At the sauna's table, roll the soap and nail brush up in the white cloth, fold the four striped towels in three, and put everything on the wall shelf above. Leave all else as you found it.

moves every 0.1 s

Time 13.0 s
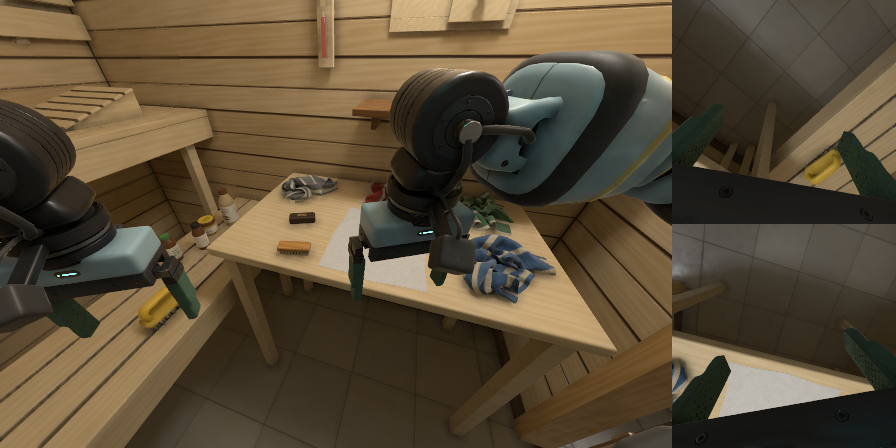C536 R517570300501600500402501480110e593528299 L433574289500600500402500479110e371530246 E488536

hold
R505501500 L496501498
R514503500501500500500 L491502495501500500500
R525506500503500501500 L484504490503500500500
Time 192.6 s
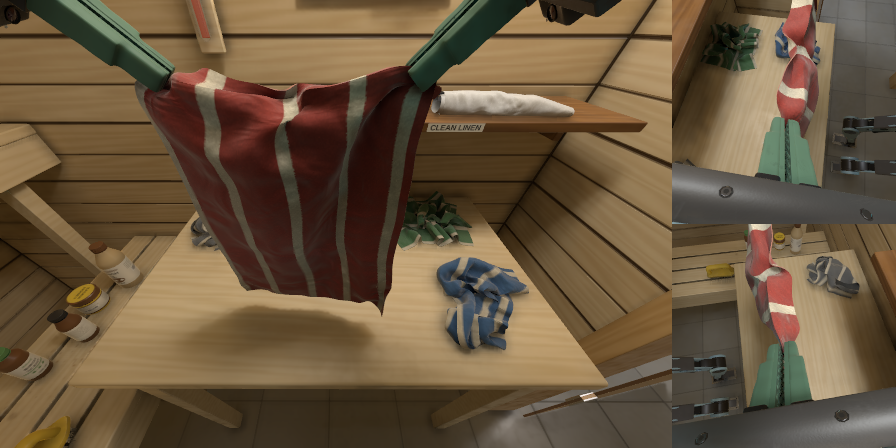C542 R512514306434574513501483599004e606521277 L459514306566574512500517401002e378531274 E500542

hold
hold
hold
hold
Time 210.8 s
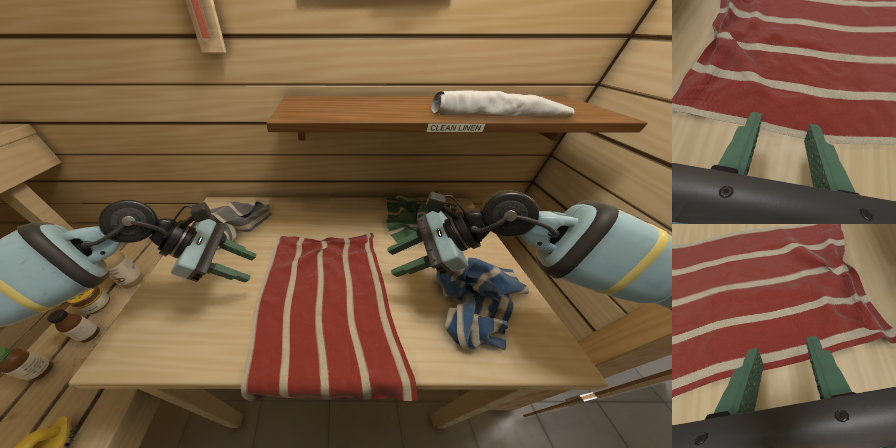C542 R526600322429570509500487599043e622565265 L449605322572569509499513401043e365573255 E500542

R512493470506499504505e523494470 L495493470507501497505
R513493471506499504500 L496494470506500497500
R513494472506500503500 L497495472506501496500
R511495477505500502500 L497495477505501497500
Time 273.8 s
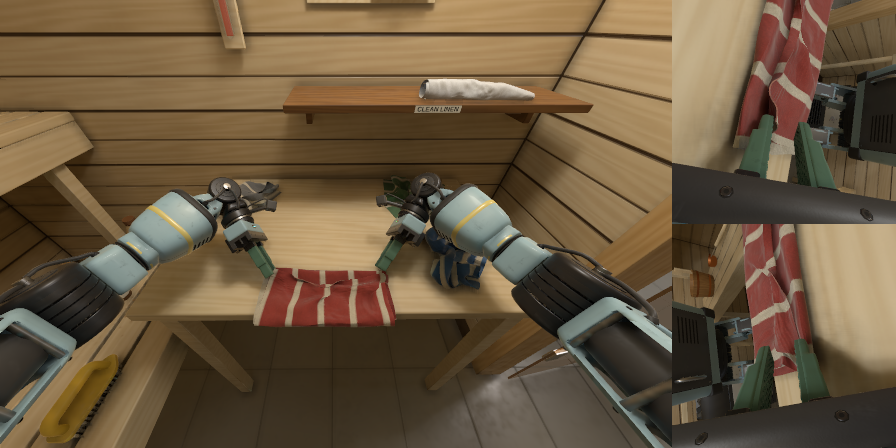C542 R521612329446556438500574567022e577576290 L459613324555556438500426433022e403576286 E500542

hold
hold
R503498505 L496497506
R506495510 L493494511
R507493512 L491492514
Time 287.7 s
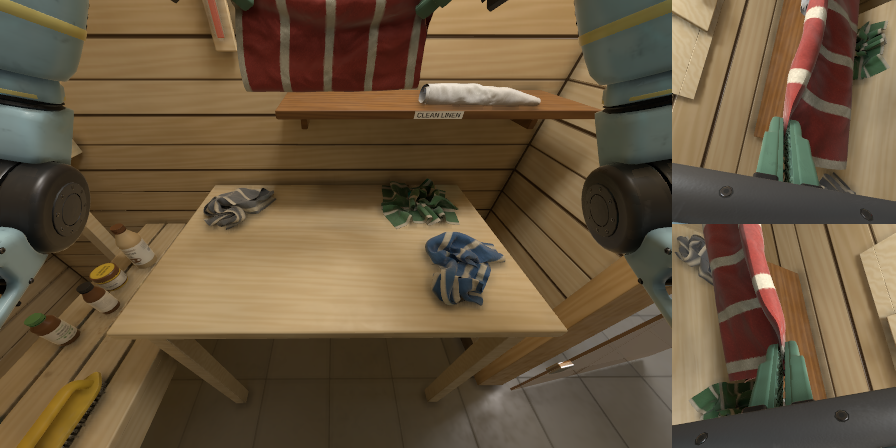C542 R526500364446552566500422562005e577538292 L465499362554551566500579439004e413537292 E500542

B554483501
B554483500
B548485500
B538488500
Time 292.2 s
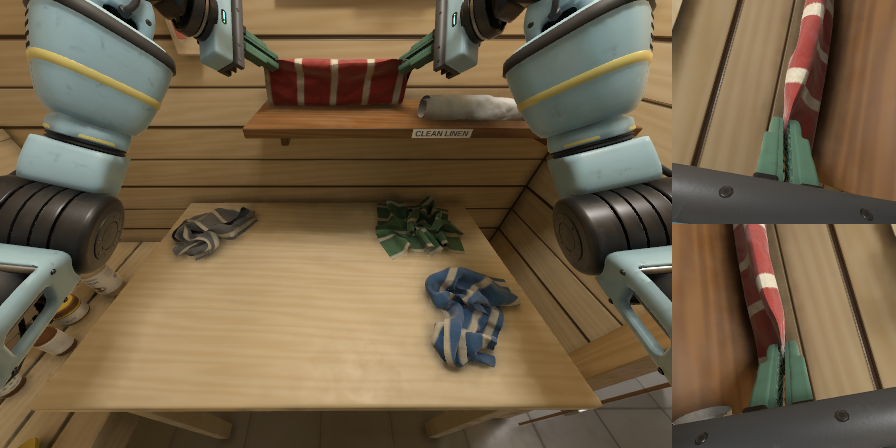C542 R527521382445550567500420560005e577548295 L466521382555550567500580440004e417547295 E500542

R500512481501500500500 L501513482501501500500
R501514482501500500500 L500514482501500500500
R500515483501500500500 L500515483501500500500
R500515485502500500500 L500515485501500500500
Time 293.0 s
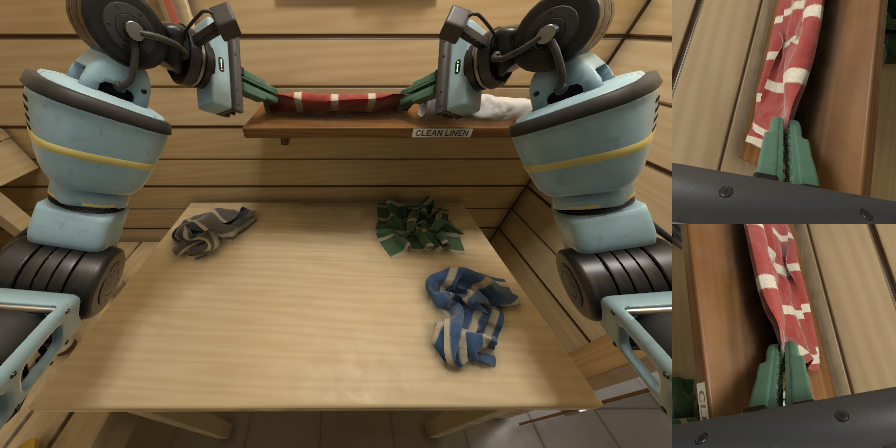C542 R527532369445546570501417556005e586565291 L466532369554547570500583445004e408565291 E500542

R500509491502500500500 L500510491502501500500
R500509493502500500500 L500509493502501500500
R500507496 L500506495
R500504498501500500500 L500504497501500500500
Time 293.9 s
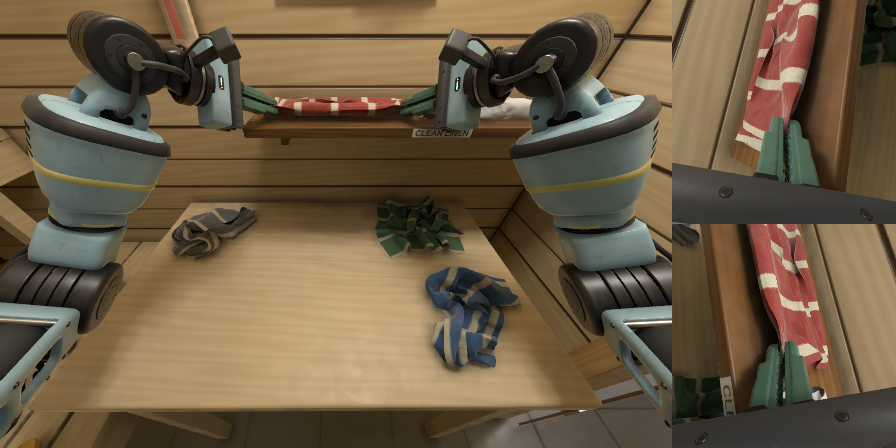C542 R527536366445544571500415553004e589571288 L466536366555544571500585447005e406571289 E500542

hold
hold
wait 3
R501501496 L498499497
R502501491499500500503e501504498 L496499493
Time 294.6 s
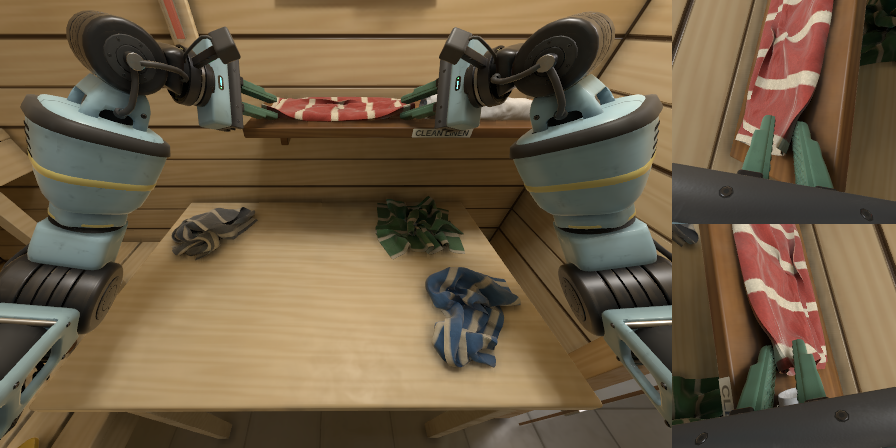C542 R527535366445544571501415553018e589571288 L466536366555544571500585447019e405571289 E500542

R504500486 L493498487
R505499483499499499500 L491497484500499500503
R506499481 L490496483
R506498482 L491496484
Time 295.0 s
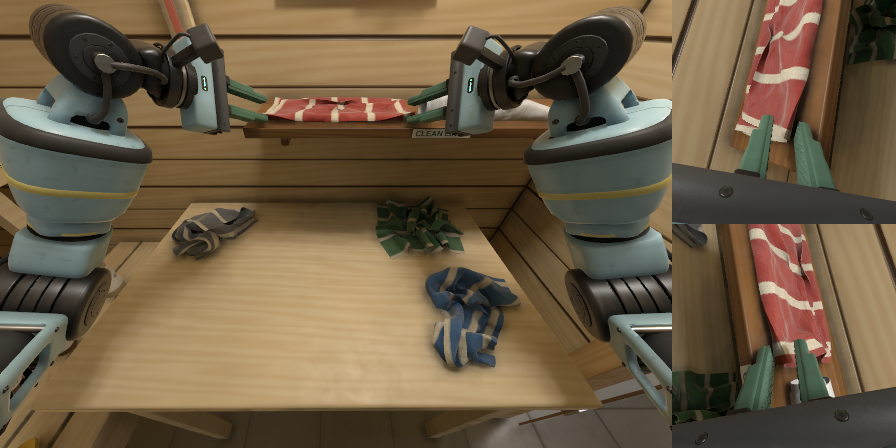C542 R529535359445544571500415553021e592572287 L462535359554544571500585447022e401572287 E500542

R504498486 L493498487
R503498490 L495499491e497503498
L497499495
R500500499
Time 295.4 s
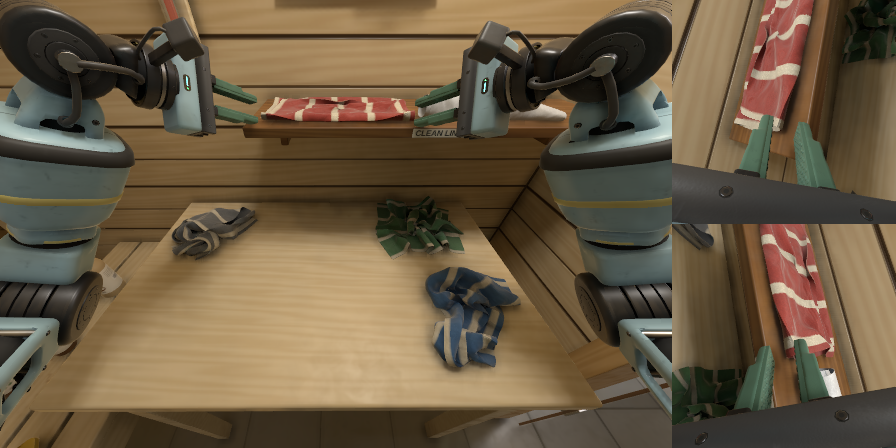C542 R531534354445545571500415553021e594573285 L460534355554544571500585447022e399573286 E500542

hold
hold
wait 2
R500500499
R500499499
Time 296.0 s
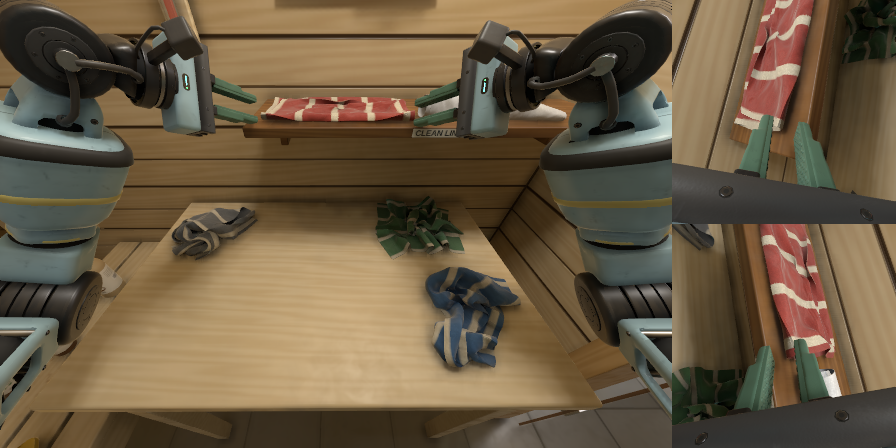C542 R530534354445545571500415553021e594573285 L460534355554544571500585447022e399573286 E500542

hold
hold
hold
B496501500
B486504500
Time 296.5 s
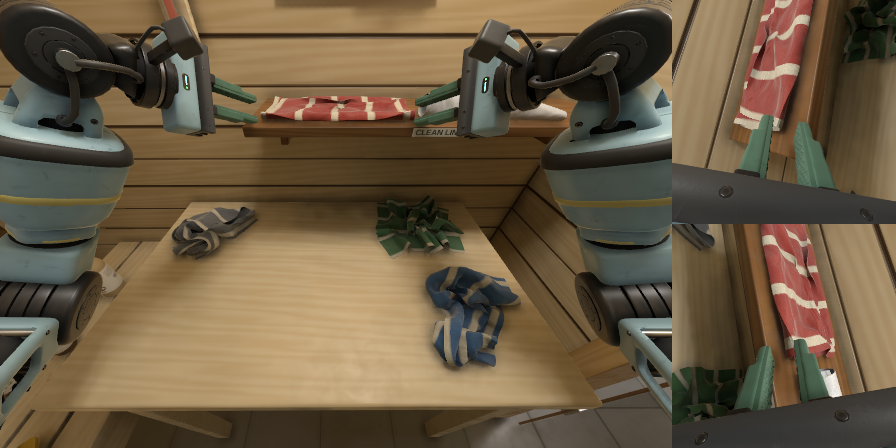C542 R530534354445545570500416554021e594572285 L460534355554545571500585447022e399573286 E500542

B471508500
B458511500
B449513500
B445514500
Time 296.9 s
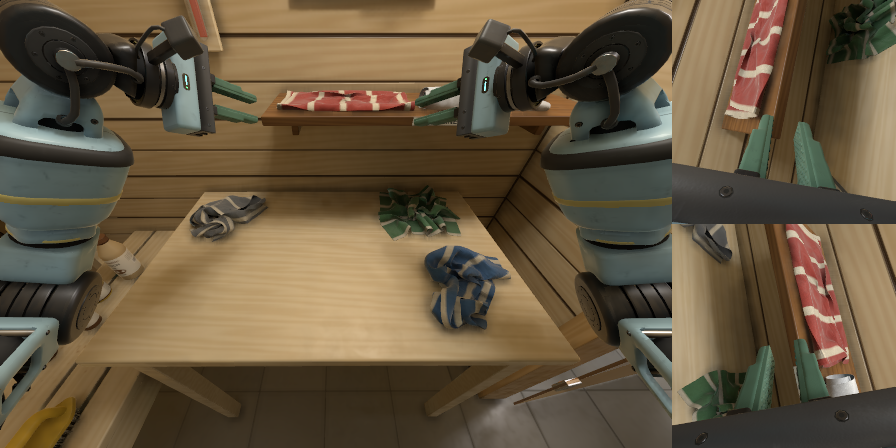C542 R530534354445545571500415553021e595573289 L460534355554544571500585447022e400573289 E500542

B446514500
B452513500
L500501501 B462511500
B475507500
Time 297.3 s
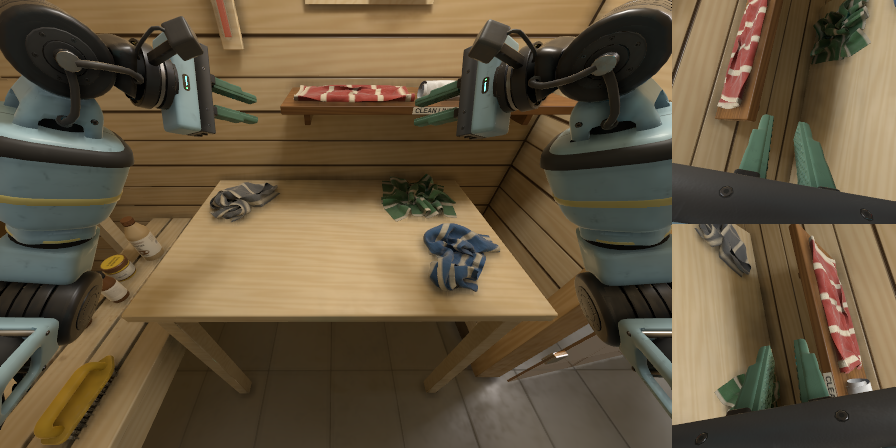C542 R530534354445544571500415553021e595573288 L460533355554544572500585447022e400573288 E500542

B490502500
hold
hold
hold
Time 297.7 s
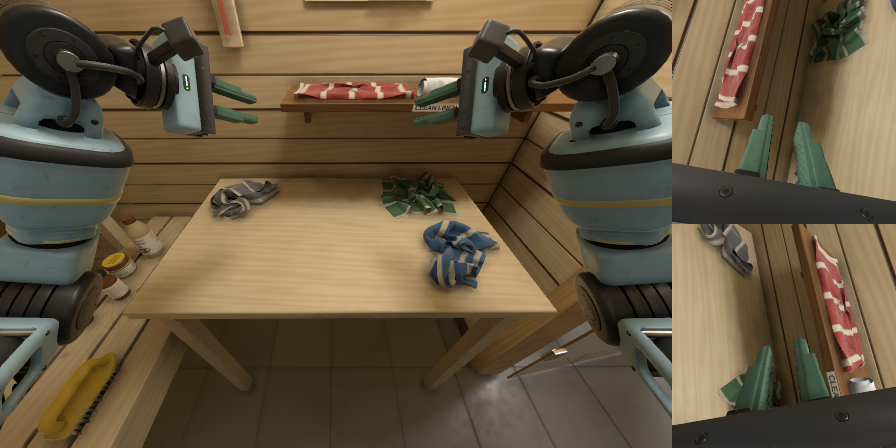C542 R530534354445545570500416554021e594572285 L460534355554545571500585447022e399573285 E500542

hold
hold
hold
hold
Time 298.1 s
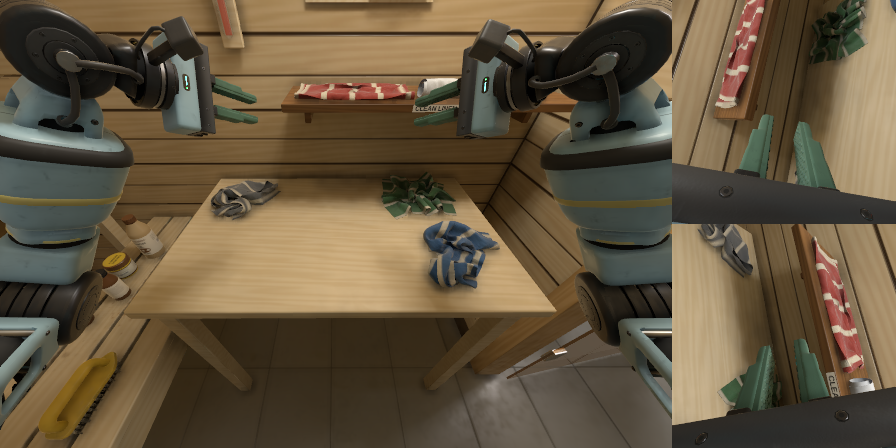C542 R530534354445545571500415553021e594573285 L460534355554544571500585447022e399573286 E500542

R506506497497501500503 L498501500499501499500
R513514494494502500504 L496502499497502498505
R521522491490504500500 L495503498496503498500
R526529488487505499500 L494504496495504497507
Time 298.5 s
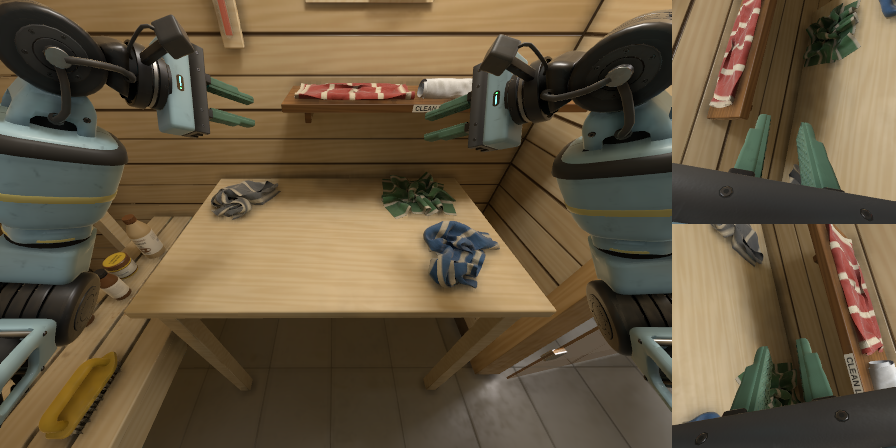C542 R537541351448552567502422562025e597574283 L458535354558546567501582443030e398573285 E500542

R527532487487505499500 L493505495494504497500
R527532487486505500505 L494506494493505497504
R526532487486505500500 L495506493494505497500
R526533487486504499500e513511485 L495506493494504496503
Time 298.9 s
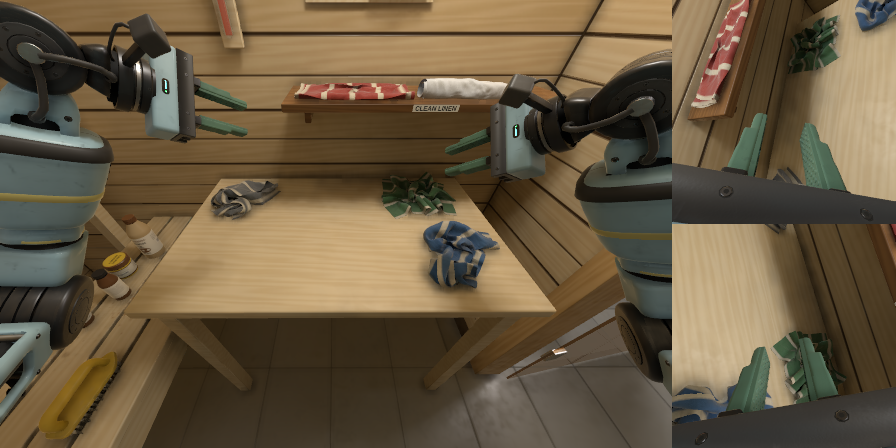C542 R549555346453566559507436577030e605578276 L456537352565549559500577436037e397574284 E500542

R525534488486504499500 L496507492494504496500
R524534488486505499504 L496507491494505497503
R524535488486505499500 L497507491493505496500
R523535488486505500500 L498507490493505495503
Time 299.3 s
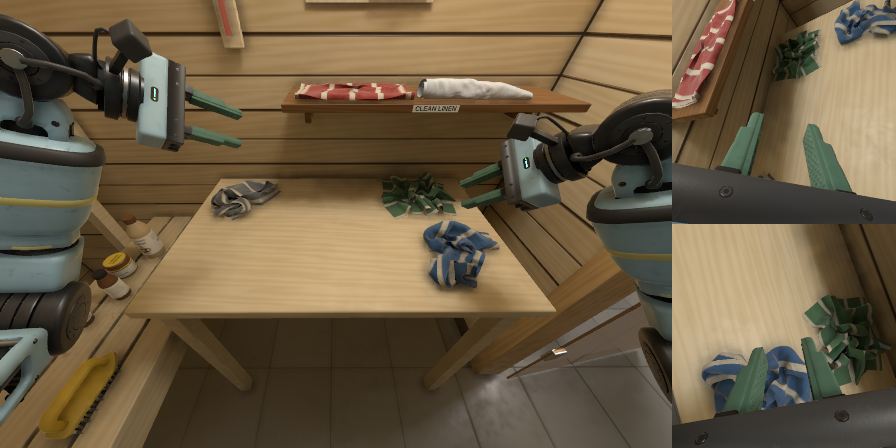C542 R559570340458577547512453587034e611583270 L454540348571550549501570429043e395576283 E500542

R522535488486505500500e515505482 L500508488492506494500
R521535488486505500503e515503482 L500508486492506493503
R520535489487505500500e517499482 L500508484491506492500
R520536489486505501500e516498482 L499508483491506492500
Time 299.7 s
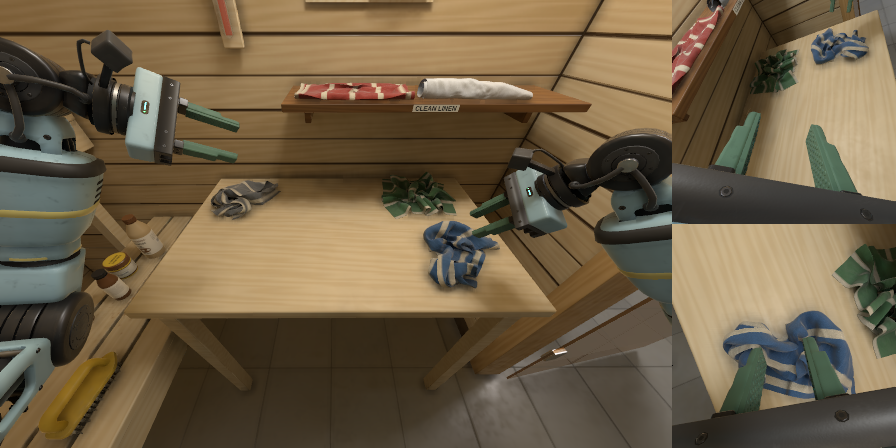C542 R568585335460585534520472594037e617584262 L454544341580547537501560420046e395580281 E500542

R519537489486504501500 L500509481491507492500
R518536490487504500503 L500509481492506492504
R514530492489504500500 L501509484493505494500
R510521494492503500500 L500506488495504496500
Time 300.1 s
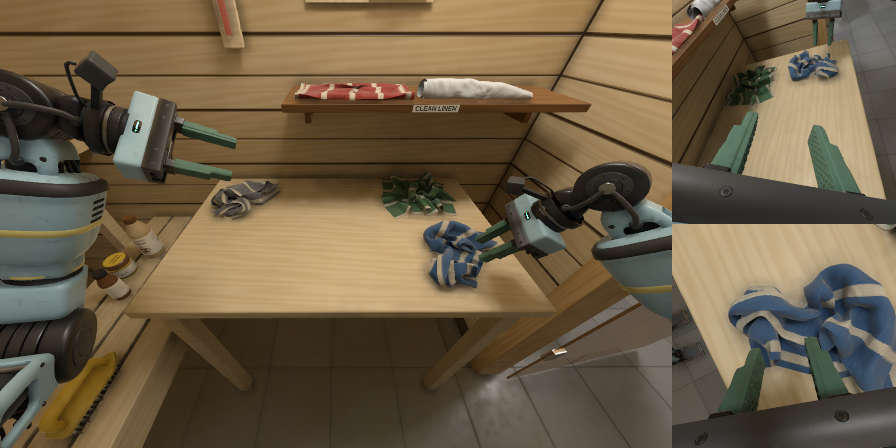C542 R575600332461590520526489596040e621585256 L454547334587542525500551414050e395586277 E500542

R506511497496501500500 L500503493497502498500
R502504499
R500500500
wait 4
R500500501
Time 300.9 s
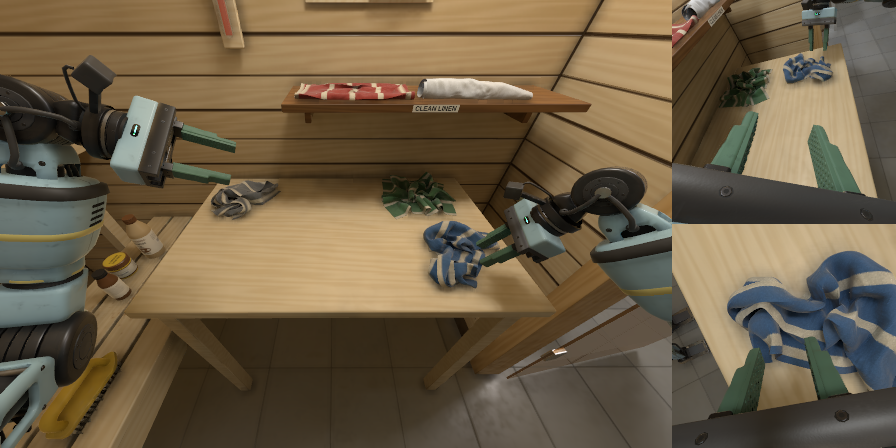C542 R576601331461590519526491596040e621586255 L454548333588541523500550413050e394587276 E500542

hold
hold
hold
R498504498
R497508496500500500497
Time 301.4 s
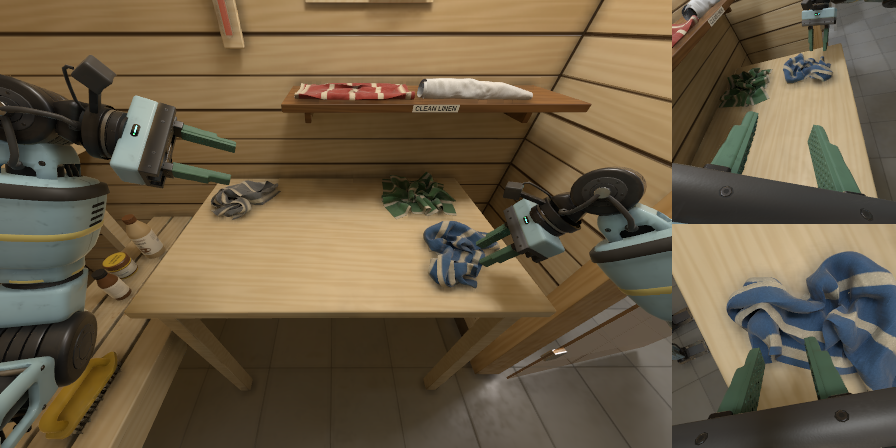C542 R576602331461590519526491596040e621586255 L454548333588541523500550413050e394587277 E500542

R496514495
R495518495
R495521496
R497520498
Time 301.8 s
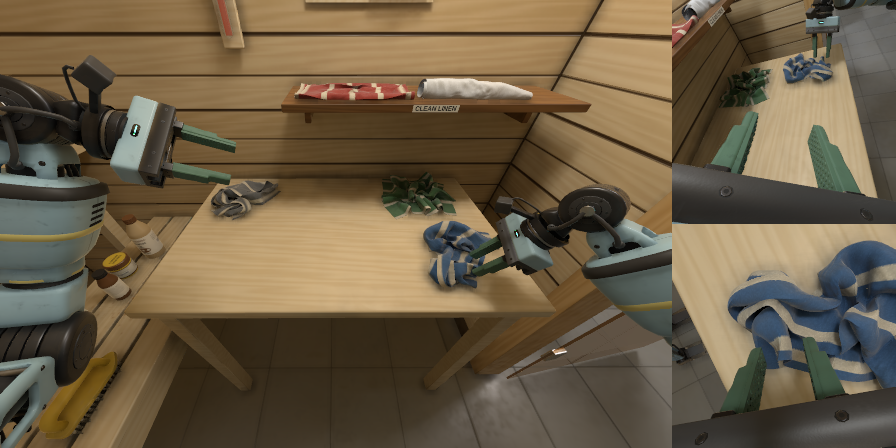C542 R574609329461590519526491596037e621589252 L454548333588541523500550413050e394587276 E500542

R498517500
R499512501500501500500
R500507500
hold
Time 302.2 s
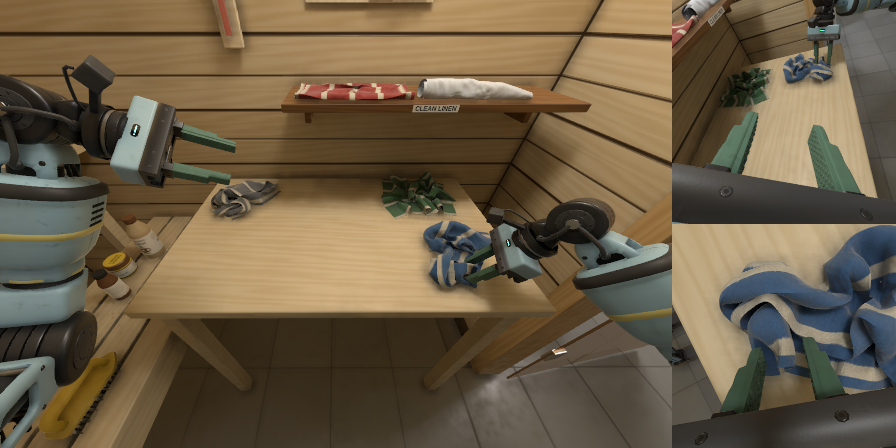C542 R573615329461590519526491596037e621591250 L454548333588541523500550413050e394587276 E500542

hold
hold
R500499500500500500463
hold
hold
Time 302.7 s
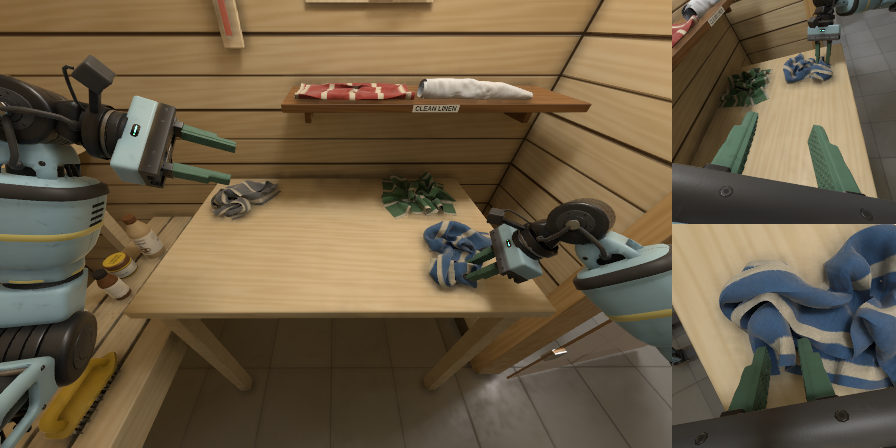C542 R573615329461590519527491596020e621591250 L454548333588541523500550413050e394587277 E500542

hold
hold
hold
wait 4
R499491501502498500500
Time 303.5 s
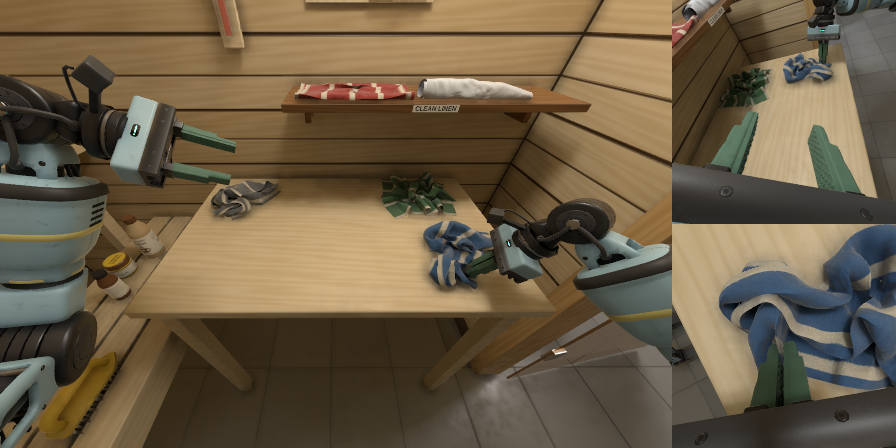C542 R573615329461590519526491596003e621591250 L454548333588541523500550413050e394587276 E500542

R497480501504497500500
R495467501507496501500
R493458502509495501500e502493505
R492454502511495501500e500492508
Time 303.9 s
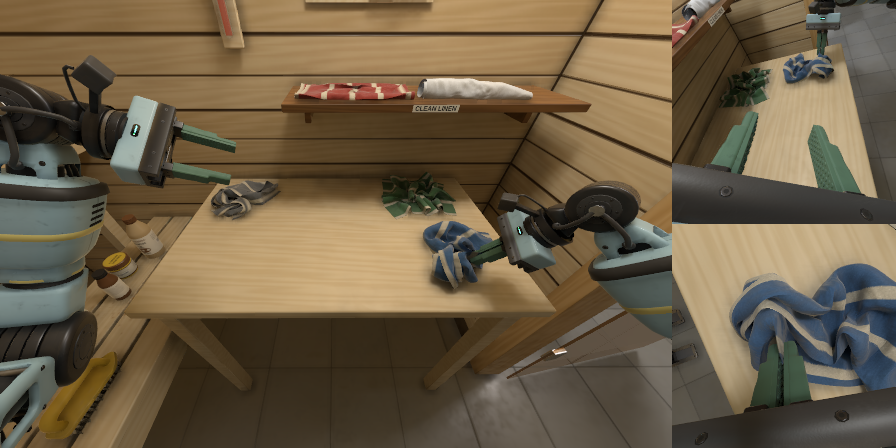C542 R572602329459588525521482596003e622587252 L454548333588541523500550413050e394587277 E500542

R490455502510494502500
R489456502510494502500
R489456502510494501500
R487457502511495501500
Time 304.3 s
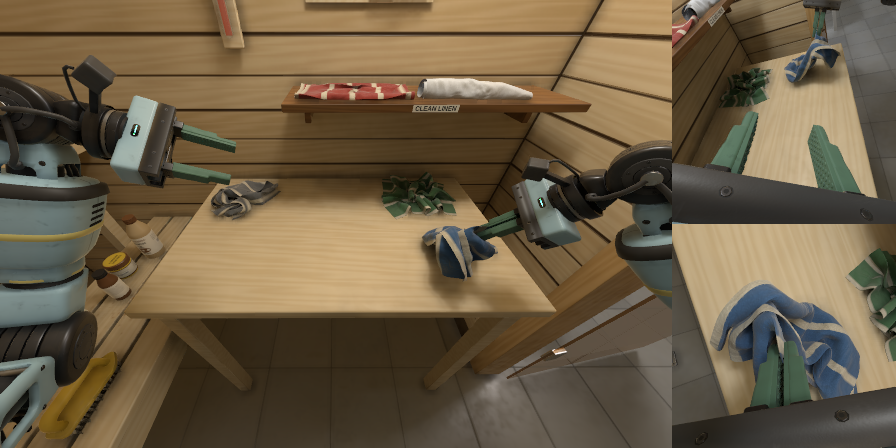C542 R567582330455582535513468594003e622583257 L454548333588541523500550413050e394587276 E500542

R485458502511495502500
R483458502511495502500
R482458502511495502500
R479459502511496502500e489491519
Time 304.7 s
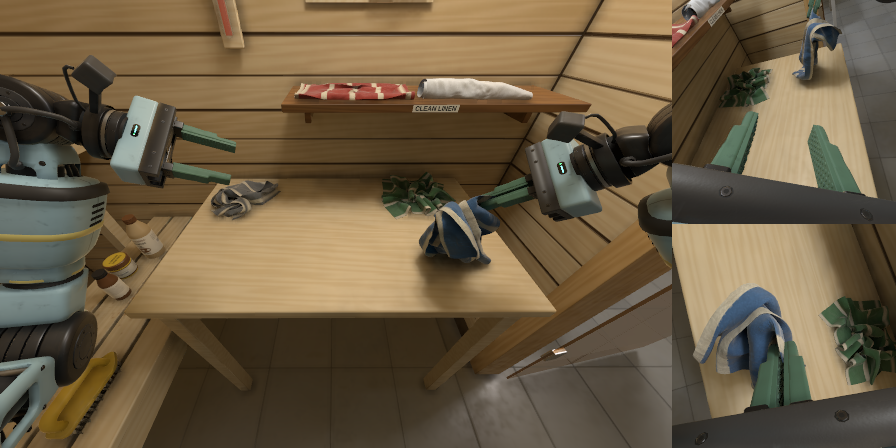C542 R561566331451576543508455589003e619578263 L454548333588541523500550413050e394587276 E500542

R478459502510496502500e486490521
R476459502510495502500
R476460502511495502500
R475461502511495502500
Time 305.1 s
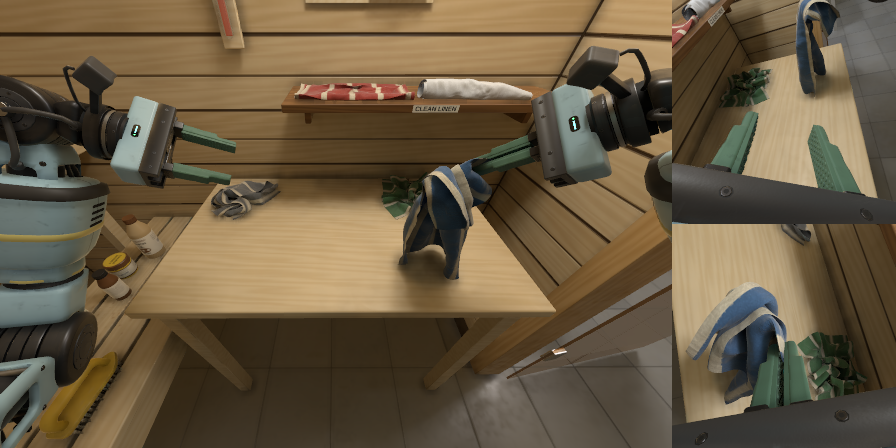C542 R550547332445566551503440580003e613573272 L454548333588541523500550413050e395587276 E500542

R474460502511495503500
R474460502511496503500
R475460502511496502500
R476460502509496501500
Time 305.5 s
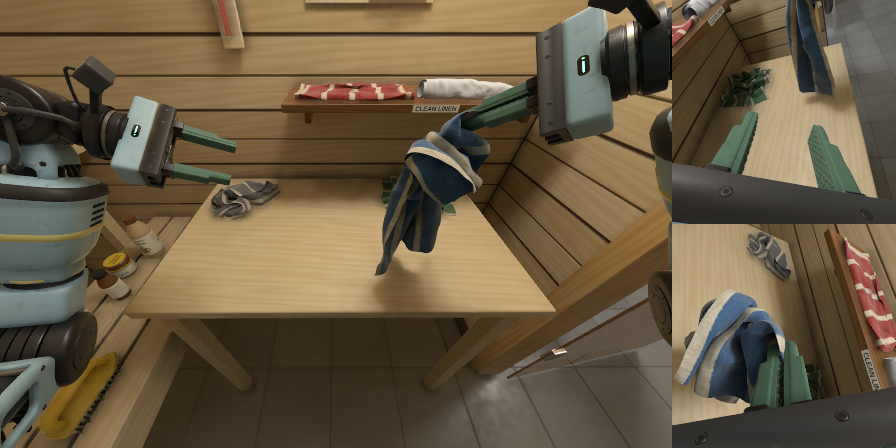C542 R539529333440555557500428570003e607565280 L454548333588541523500550413050e394587276 E500542

R476461501508497501500e480478518
R475462501507498502500e478478517
R474462502507499502500e478476515
R474462502507499501500e478474513
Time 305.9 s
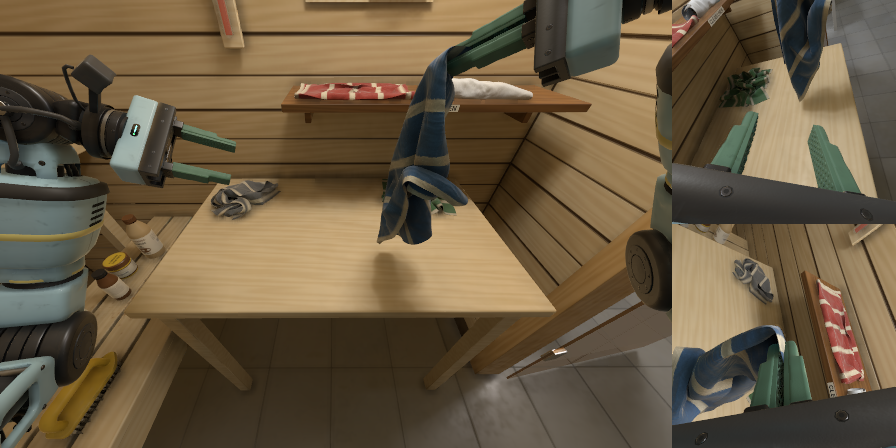C542 R528512333437548561500421562003e597554288 L454548333588541523500550413050e394587276 E500542

R474462502507498501500 Le504502501
R474462502506498502500
R474463502506499502500
R473463502507499501500
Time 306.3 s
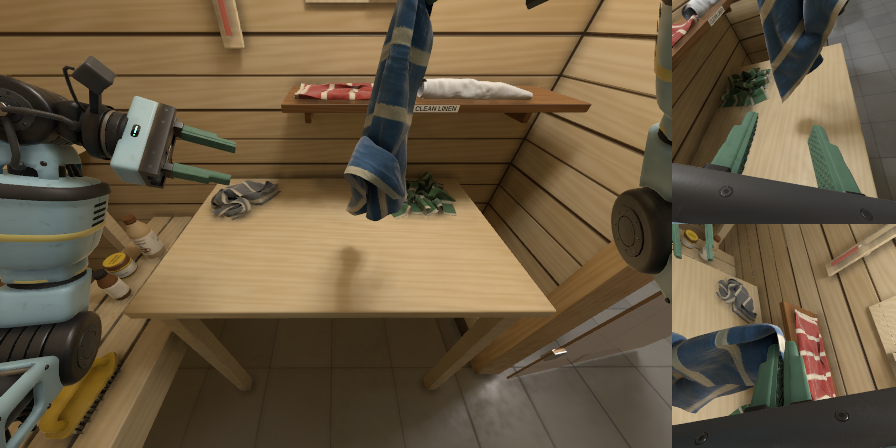C542 R517496334434541563500416555003e588542292 L454548333588541523500550413050e395588277 E500542

R473464502507499501500
R478471502505499501500
R484480502504499501500
R492489501
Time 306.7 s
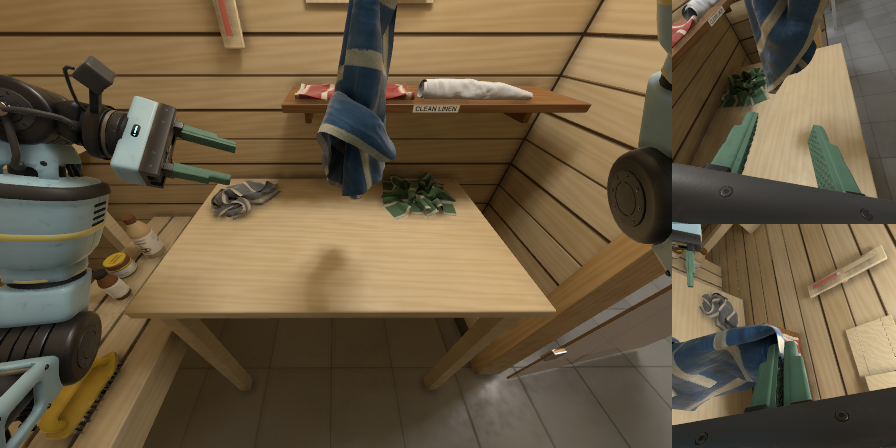C542 R507484335433536565500412548003e580532293 L454548333588541523500550413050e396588277 E500542

hold
hold
hold
hold
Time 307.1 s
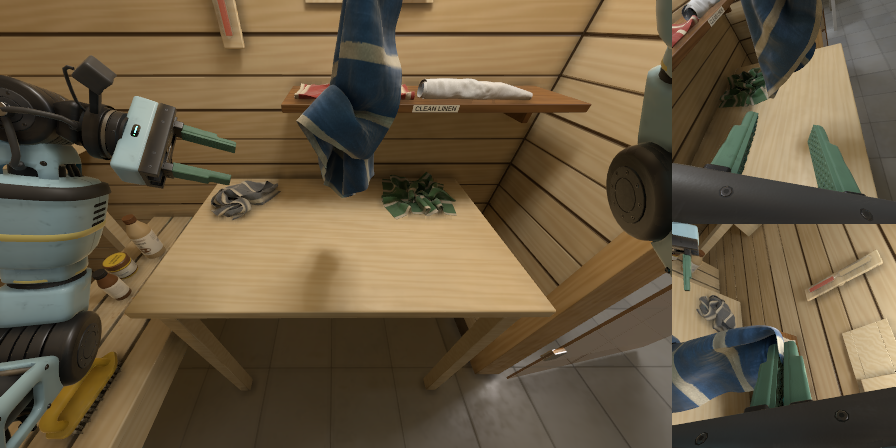C542 R506483335433535565500412547003e579532293 L454548333588541523500550413050e395588277 E500542

hold
hold
hold
hold
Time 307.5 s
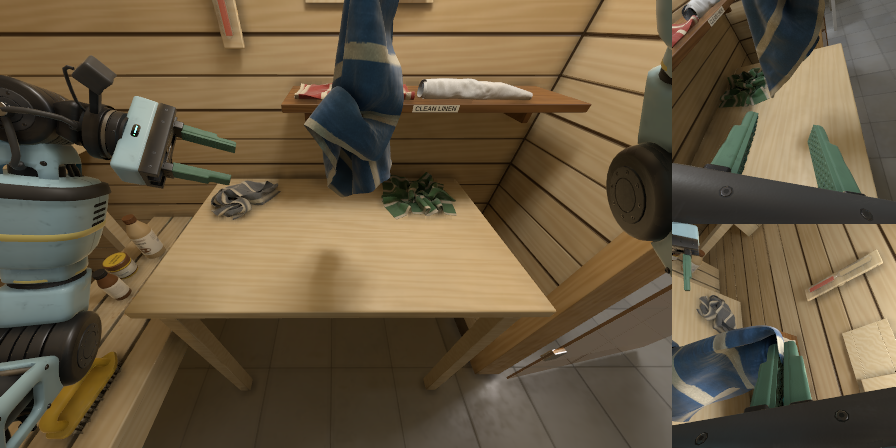C542 R506483335433535565500412547003e579532293 L454548333588541523500550413050e395588277 E500542

hold
hold
hold
hold
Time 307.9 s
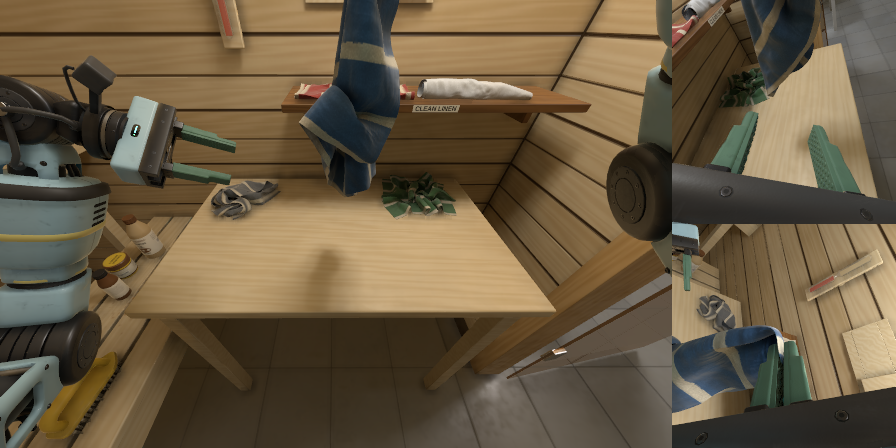C542 R507483335433535565500412547003e579532293 L454548333588541523500550413050e395588277 E500542

hold
hold
hold
hold
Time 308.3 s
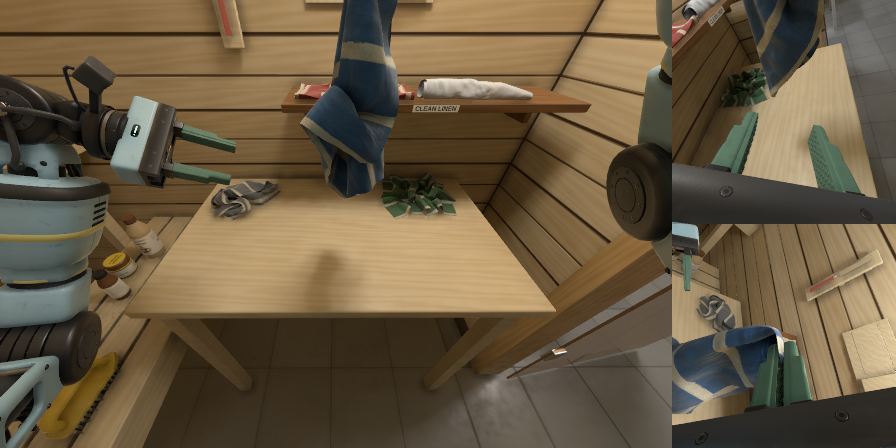C542 R507483335433535565500412547003e579532293 L454548333588541523500550413050e395588277 E500542

hold
hold
hold
hold
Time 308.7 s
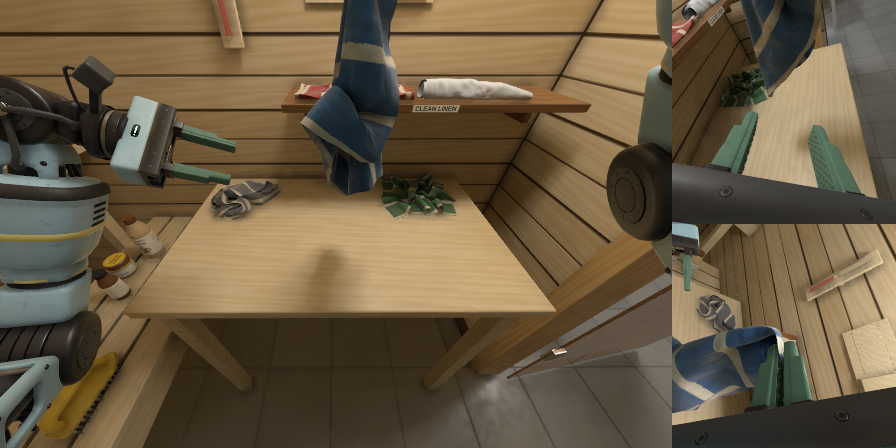C542 R507483335433535565500412547003e579532293 L454548333588541523500550413050e395588277 E500542

hold
hold
hold
hold
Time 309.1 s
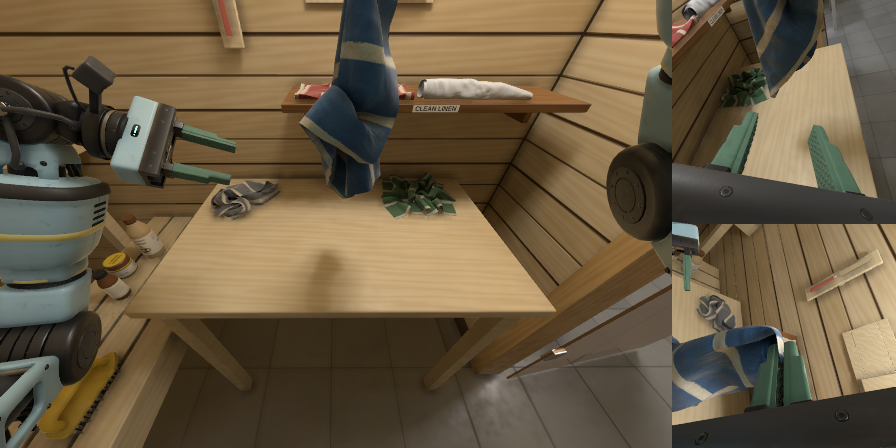C542 R507483335433535565500412547003e579532293 L454548333588541523500550413050e395588277 E500542

hold
hold
hold
hold
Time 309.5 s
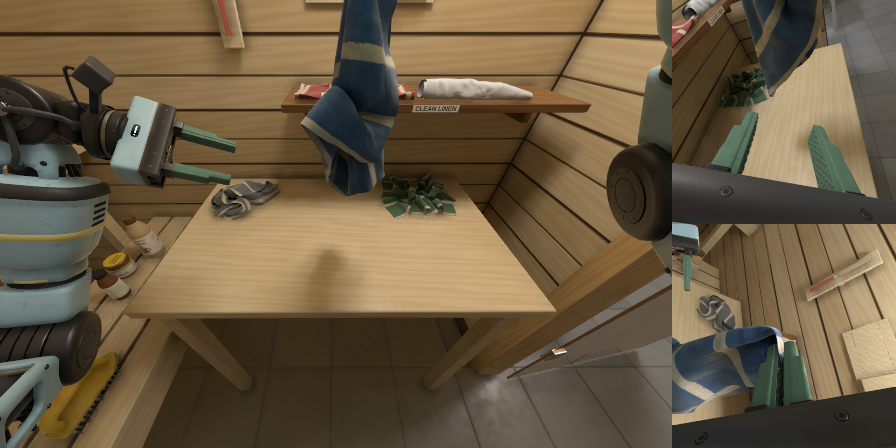C542 R507483335433535565500412547003e579532293 L454548333588541523500550413050e395588277 E500542

hold
hold
hold
hold
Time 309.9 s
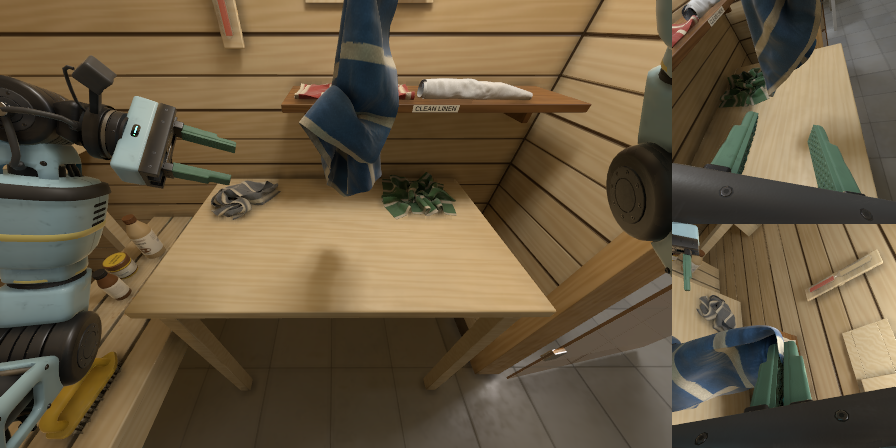C542 R507483335433535565500412547003e579532293 L454548333588541523500550413050e395588277 E500542

hold
hold
hold
hold
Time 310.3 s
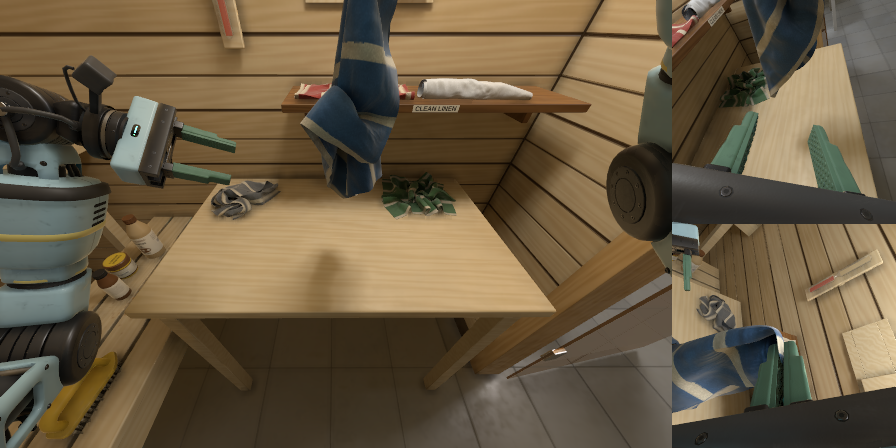C542 R507483335433535565500412547003e579532293 L454548333588541523500550413050e395588277 E500542

hold
hold
hold
hold
hold
